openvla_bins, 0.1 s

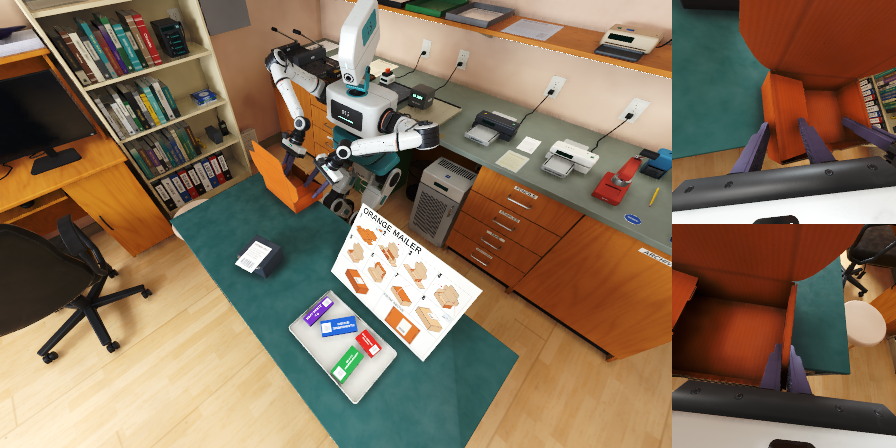R -258 -243 1380, -40 83 39, -68 -55 48, 9. L -111 -151 1241, -56 53 64, -62 -78 10, 52. Base. Camera 920, -2 -64 -77

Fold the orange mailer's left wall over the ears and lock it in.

128 128 128 128 128 128 0 128 131 132 110 132 122 87 128 128 128
